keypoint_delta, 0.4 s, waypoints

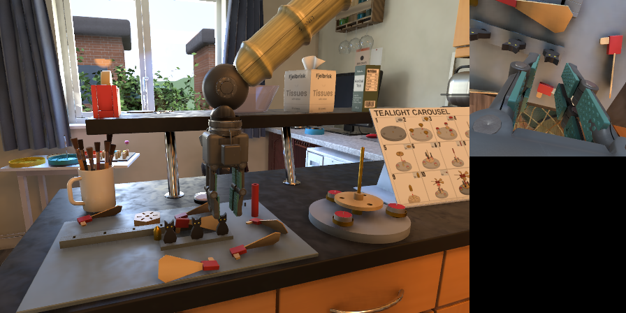R -21 221 568, -1 100 0, 95 1 31, 32. Base. Camera 311, 0 21 98, 100 0 0

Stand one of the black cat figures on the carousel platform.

R500529500504500502496500499 B500500500
